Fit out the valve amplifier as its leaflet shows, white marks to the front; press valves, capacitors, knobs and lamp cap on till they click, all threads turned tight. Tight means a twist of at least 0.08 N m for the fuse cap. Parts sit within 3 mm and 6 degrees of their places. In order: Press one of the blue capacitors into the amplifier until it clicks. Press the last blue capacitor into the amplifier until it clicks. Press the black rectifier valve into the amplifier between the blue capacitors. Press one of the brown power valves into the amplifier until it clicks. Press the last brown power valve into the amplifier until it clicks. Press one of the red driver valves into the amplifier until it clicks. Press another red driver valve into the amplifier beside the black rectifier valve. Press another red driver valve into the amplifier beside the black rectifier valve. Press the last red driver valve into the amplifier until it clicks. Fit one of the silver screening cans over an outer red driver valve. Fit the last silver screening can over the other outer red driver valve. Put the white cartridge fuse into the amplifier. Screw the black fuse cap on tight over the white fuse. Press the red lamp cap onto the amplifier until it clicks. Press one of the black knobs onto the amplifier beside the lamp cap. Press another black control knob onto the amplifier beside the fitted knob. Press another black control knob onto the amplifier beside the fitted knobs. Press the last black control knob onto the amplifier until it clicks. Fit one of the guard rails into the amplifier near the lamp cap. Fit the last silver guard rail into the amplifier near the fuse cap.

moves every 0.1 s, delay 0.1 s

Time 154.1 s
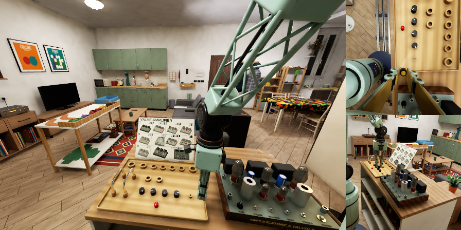C520 R532619342498600500516500599024e543449261 E483520

R534498496500469497500
R534499496500470497500
R534498496500470497500
R534498496500469497500
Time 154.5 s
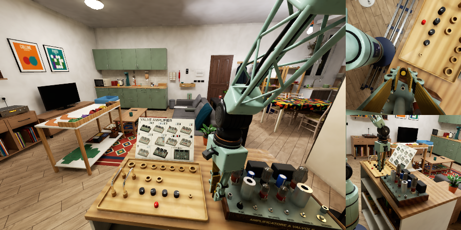C520 R546618340497600500471499596024e545449258 E483520

R535498496500469496500
R535498496500470496500
R534498496500469497500
R533499496500469497500
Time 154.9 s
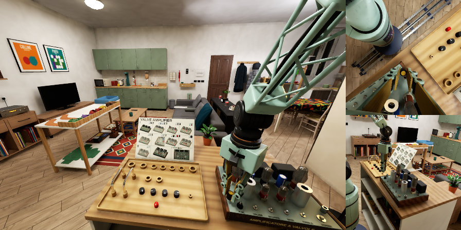C520 R559617339497600501436498577024e545449257 E483520

R529502497499474496500
R518506498499484496500
R508508499
R502505499
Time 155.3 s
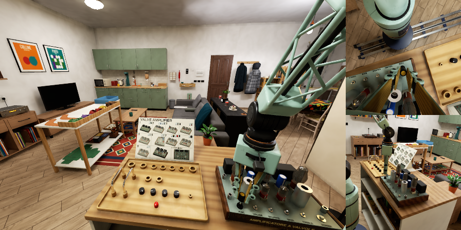C520 R569619337499600500416500554024e546449260 E483520

R500502500
hold
hold
R501505500500500501500
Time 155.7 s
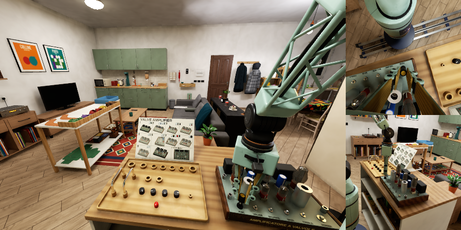C520 R569620337501600500416500554024e546449260 E483520

R501509500
R500510500
R500507500
R500506500
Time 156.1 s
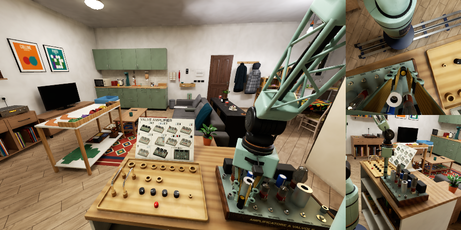C520 R569623337500600500416500554024e548449264 E483520

R500506500
R500506500
R500506500
R500505500
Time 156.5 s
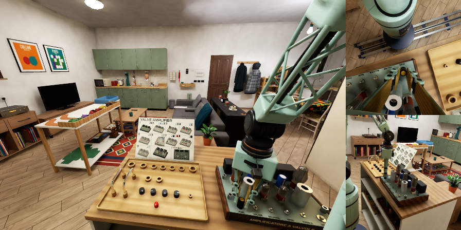C520 R569626337500600500416500554024e548449266 E483520

R500504500
hold
hold
R500504500500517500500
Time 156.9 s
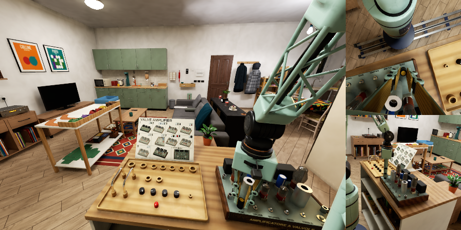C520 R569626337500600500416500554024e548449266 E483520

R500504500500533500500
R500504500500540500500
R500504500500541500500
R500504500500541500500
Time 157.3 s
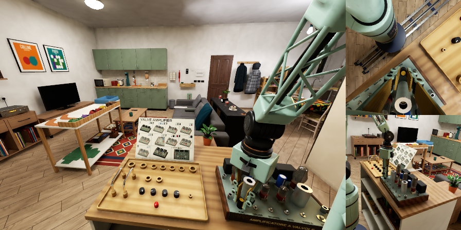C520 R569626337500600500448500586024e548449266 E483520

R500504500500534500500
R500504500500524500500
R500504500500517500500
R500504500500514500500
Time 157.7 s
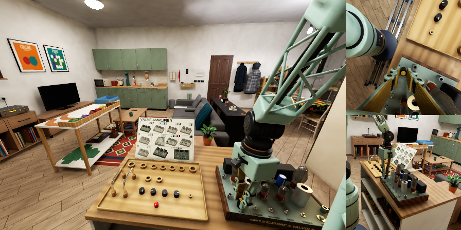C520 R569626337500600500493500600024e548449266 E483520

R500504500500513500500
R500504500500514500500
R500504500500514500500
R500504500500514500500
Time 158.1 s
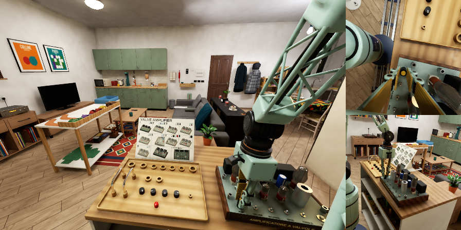C520 R569626338500600500513500599024e548449267 E483520

R500504500500521500500
R500504500500532500500
R500504500501539500500
R500504500500541500500
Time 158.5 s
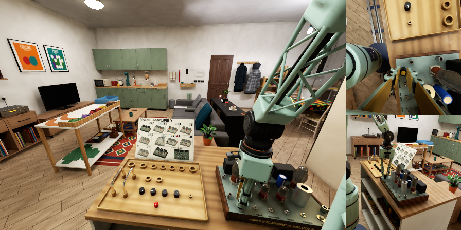C520 R569626338500600500546500589024e548449267 E483520

R500504500500541500500
R500504500500541501500
R500504500501541500500
R500504500500541500500
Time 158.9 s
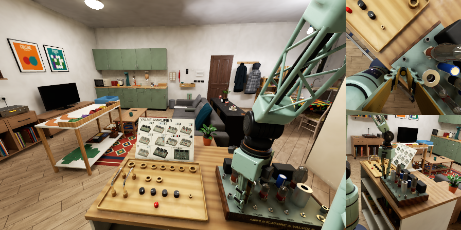C520 R569626338500600500589500547024e548449267 E483520

R500504500500541500500
R500504500500541501500
R500504500500541500500
R500504500500541500500
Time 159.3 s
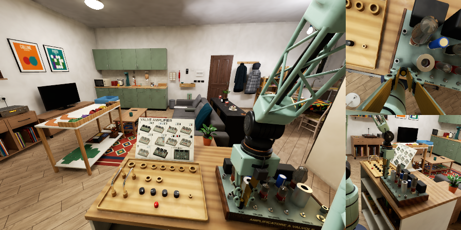C520 R569626338500600500599500488024e549449267 E483520

R500504500500541500500
R500504500500541500500
R500504500500541500500
R500504500501541501500
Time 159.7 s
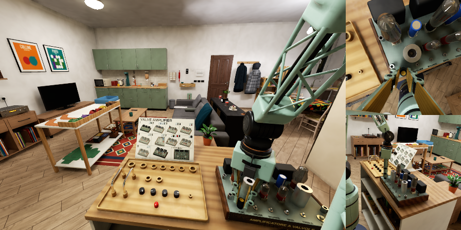C520 R569626338501600500575499433024e548449267 E483520

R500504500500541500500
R499503500500541500500
R499503500500541500500
R500503500500541501500
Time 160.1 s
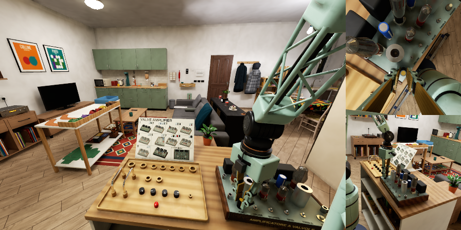C520 R569626338500600500516500401024e548449267 E483520

R500503500500541501500
R499503500501542500500
R499503500500542499500
R499503500500541500500
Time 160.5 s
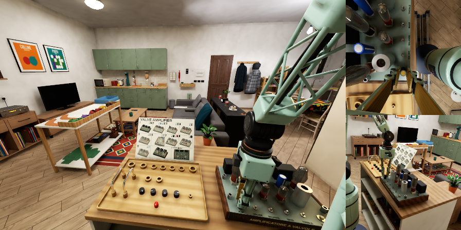C520 R569626338501600500456500410024e548449267 E483520

R500503500501541502500
R500503500501541501500
R500503500500541500500
R499503500499541500500
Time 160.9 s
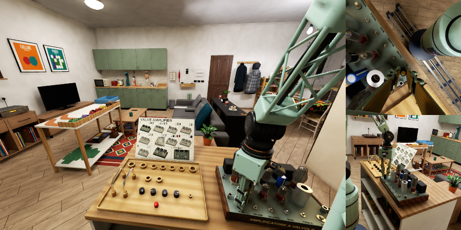C520 R569626337500600500417500445024e549449267 E483520

R499503500500541500500
R499503500500539500500
R500503500500526500500
hold
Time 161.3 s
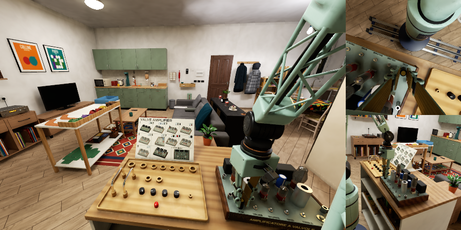C520 R569626337500600500400500498024e548449267 E483520

R500503500500502500500
hold
R500500500500500500500
hold
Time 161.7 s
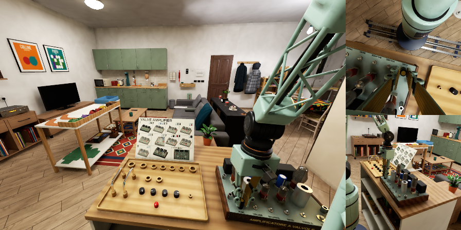C520 R569626337500600500400500502024e549449267 E483520

hold
hold
R500500500500500500510
R500500500500500500508
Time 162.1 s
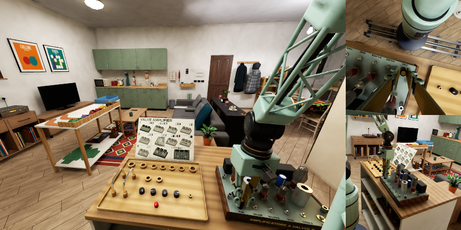C520 R569626337500600500400500502024e549449267 E483520

hold
hold
hold
R500501500500489500500
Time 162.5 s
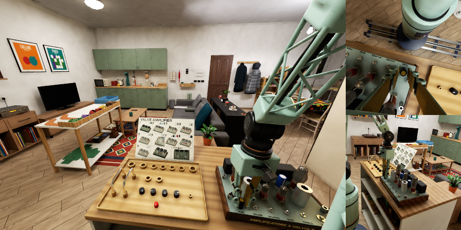C520 R569626337500600500400500502032e548449267 E483520

R500502500500473500500
R500502500500463500500
R500501500500460500500
R500501500500459500500
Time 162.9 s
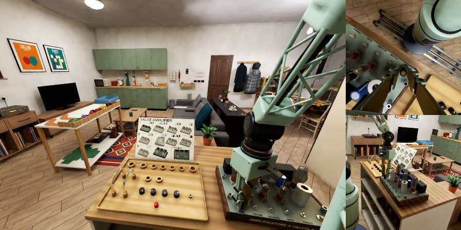C520 R569627337500600500407500462032e549449267 E483520

R500500500500459500500
R500500500500459500500
R500500500500459500500
R500500500500459500500
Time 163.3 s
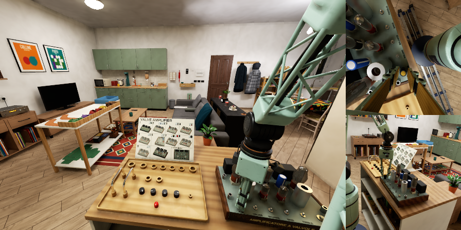C520 R569627337500600500446500416032e549449267 E483520

R500500500500458500500
R500500500500458500500
R500500500500459500500
R500500500500459500500
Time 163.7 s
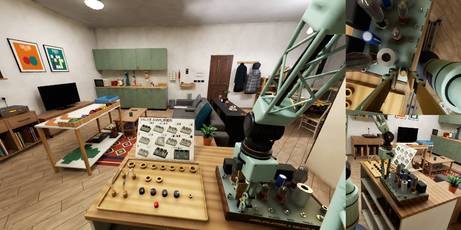C520 R569627337500600500506500400032e549449267 E483520

R500500500500459500500
R500500500500459500500
R500500500500459500500
R500500500500459500500
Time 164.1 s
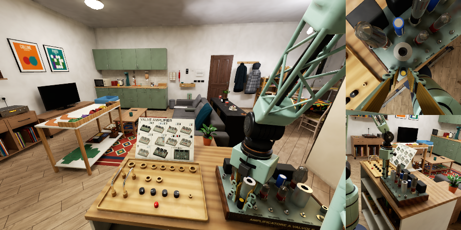C520 R569627337500600500562500422032e549449267 E483520

R500500500500459500500
R500500500500458500500
R500500500500458499500
R500500500500459499500
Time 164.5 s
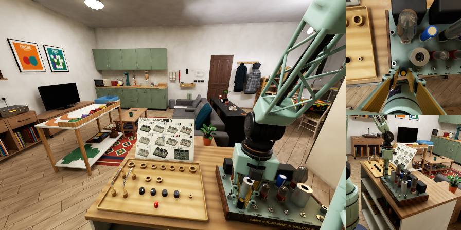C520 R569627337500600500596500473032e549449267 E483520

R500500500500459500500
R500501500500459500500
R500500500500459500500
R500500500500459500500
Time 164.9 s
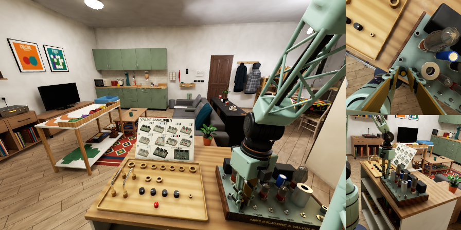C520 R569627337500600500594500534032e549449267 E483520

R500500500500459500500
R500500500500458500500
R500500500500458500500
R500500500500459500500
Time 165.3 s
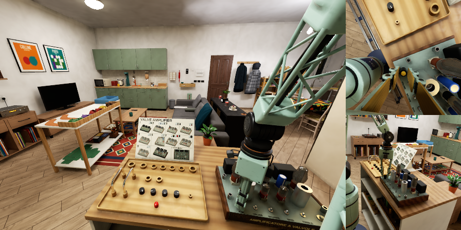C520 R569627338500600500550500587032e549449267 E483520

R500500500500459500500
R500500500500459499500
R500500500500459499500
R500500499500458500500
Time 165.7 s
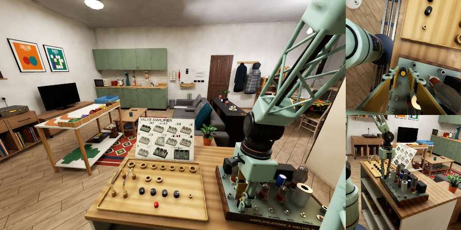C520 R569627338500600500498500600032e549449267 E483520

R501500500500458500500
R500500500500459500500
R499500500500459500500
R500500500500462500500
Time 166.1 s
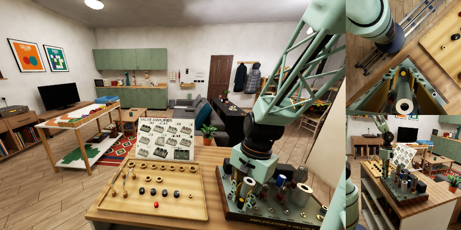C520 R569627337500600500434500575032e549449267 E483520

R500500500500471500500
R500500500500482500500
R500500500
R500500500500498500500
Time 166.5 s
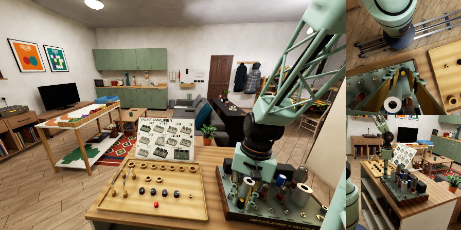C520 R569627337500600500415500552032e549449267 E483520

R500500500500500500468
hold
hold
R500500500
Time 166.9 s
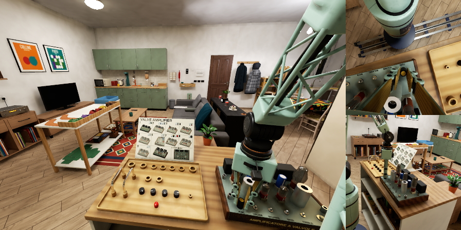C520 R569627337500600500415500552024e549449267 E483520

hold
hold
R500500500500517500500
R500500500500534500500
R500500500500541500500
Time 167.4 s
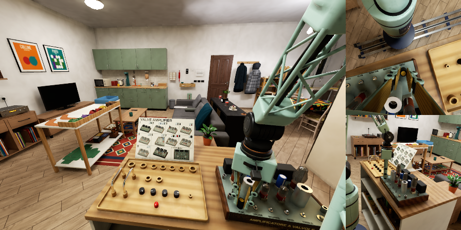C520 R569627337500600500420500560023e549449267 E483520

R500500500500540500500
R500500500500540500500
R500500500500541500500
R500500500500541500500
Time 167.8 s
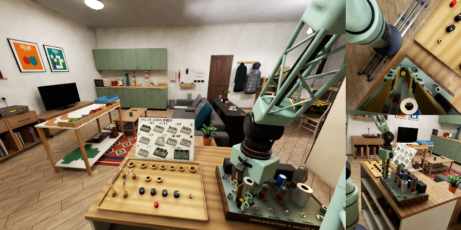C520 R569627337500600500476500597023e549449268 E483520

R500500500500541500500
R500499500500541500500
R500499500500540500500
R500499500500540500500
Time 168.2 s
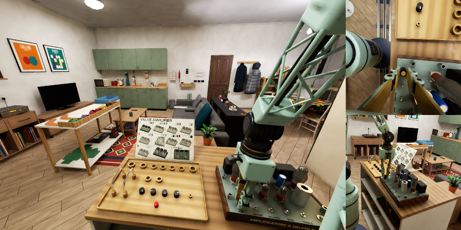C520 R569627337500600500529500596023e549449268 E483520

R500499500500541500500
R500499500500541500500
R500499500500540500500
R500499500500540500500
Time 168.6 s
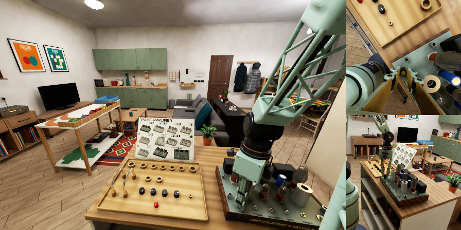C520 R569627337500600500583500556023e549449268 E483520

R500499500500541500500
R500499500500541500500
R500499500500540500500
R500499500500540500500
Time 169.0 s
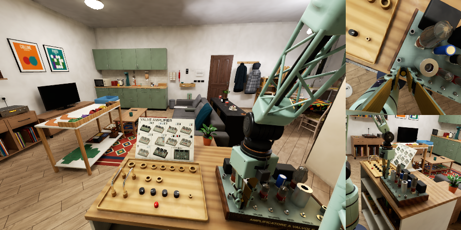C520 R569627337500600500600500499023e549449268 E483520

R500499500500541500500
R500499500500541500500
R500499500500541500500
R500499500500540500500
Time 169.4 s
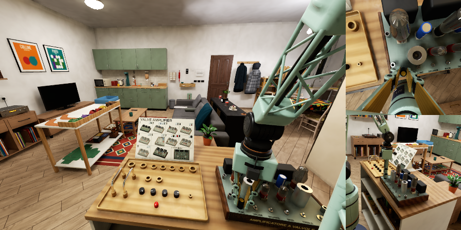C520 R569627337500600500585500448023e549449268 E483520

R500499500500540500500
R500499500500541500500
R500499500500541500500
R500499500500540500500
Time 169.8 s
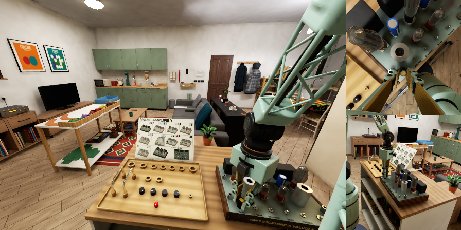C520 R569627337500600500540500408023e549449268 E483520

R500499500500540500500
R500499500500541500500
R500499500500541500500
R500499500500540500500
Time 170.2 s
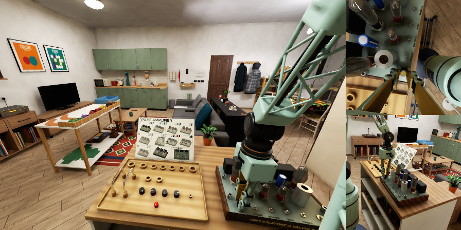C520 R569627337500600500481500402023e549449268 E483520

R500499500500540500500
R500499500500541500500
R500499500500541500500
R500499500500540500500
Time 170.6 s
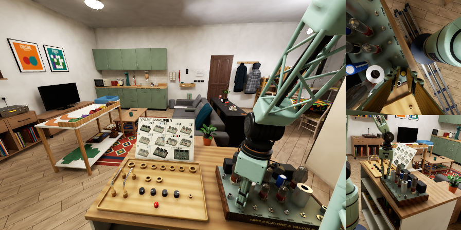C520 R569627337500600500428500431023e549449268 E483520

R500498500500540500500
R500498500500541500500
R500498500500536500500
R500498500500520500500
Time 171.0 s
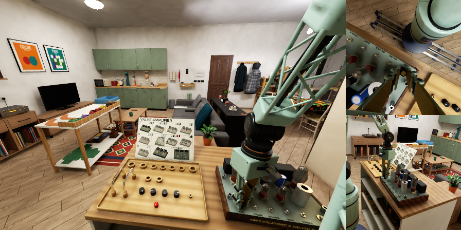C520 R569627337500600500400500491023e549449268 E483520

hold
hold
hold
hold
hold
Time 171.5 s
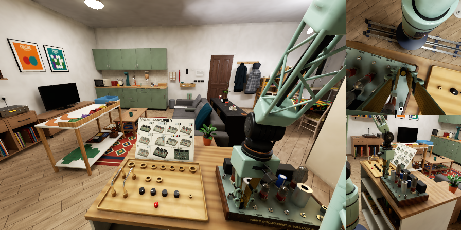C520 R569627337499600500400499502023e549449268 E483520

R500497500
R500496500
hold
hold
R500500500
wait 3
R500500500500500500510
R500500500500500500509
hold
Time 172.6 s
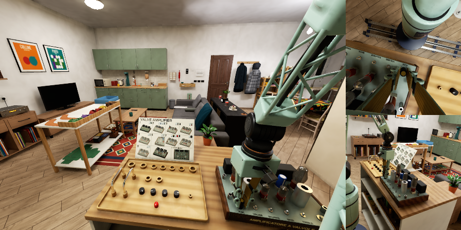C520 R569627337499600501400499502023e549449268 E483520

hold
R500500500500497499500
R500499500500483499500
R499497500500468500500
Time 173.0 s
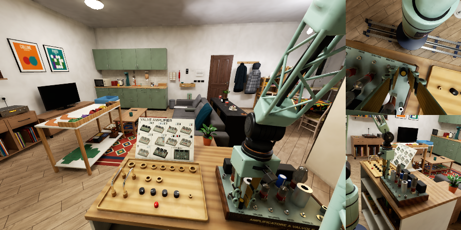C520 R569627337500600500400500497034e549449268 E483520

R499497500500460500500
R500498500500459500500
R500500500500458500500
R500500500500458500500
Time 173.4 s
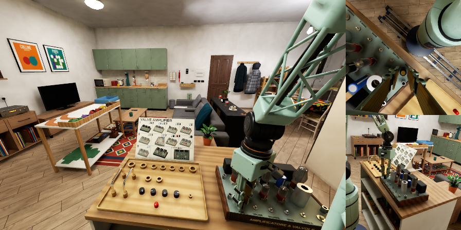C520 R569626337500600500418500443033e549449267 E483520

R500500500500459500500
R500500500500459500500
R500500500500459500500
R500500500500459500500
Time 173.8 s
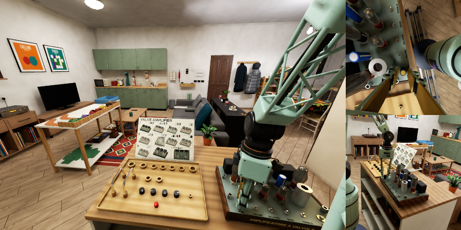C520 R569626337500600500467500406033e549449267 E483520

R501500500500458500500
R500500500500458500500
R500500500500459500500
R500500500500459499500
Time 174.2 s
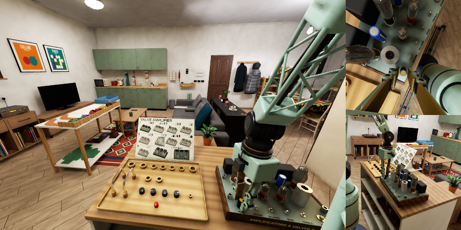C520 R569626337499600500529500404033e549449267 E483520

R500500501500459499500
R500500500500459500500
R500500500500459500500
R500500500500458500500
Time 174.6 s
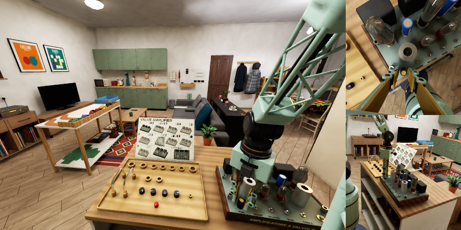C520 R569626337500600500579500438033e549449267 E483520

R500500500500458500500
R501500500500459500500
R500500500500459500500
R500500500500459500500
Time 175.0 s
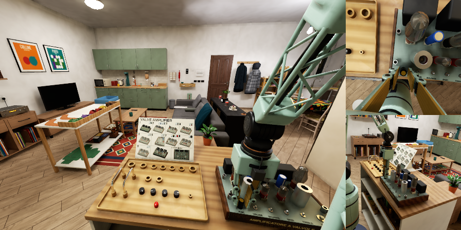C520 R569626337500600500599500488033e549449267 E483520

R500500500500459500500
R500500500500459500500
R500500500500458500500
R500500500500458500500
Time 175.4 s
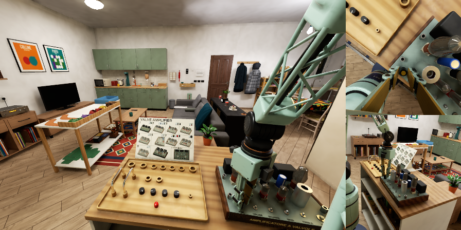C520 R569626337500600500584500555033e549449267 E483520

R500500500500459500500
R500500500500459499500
R500500500500459499500
R500500500500459500500
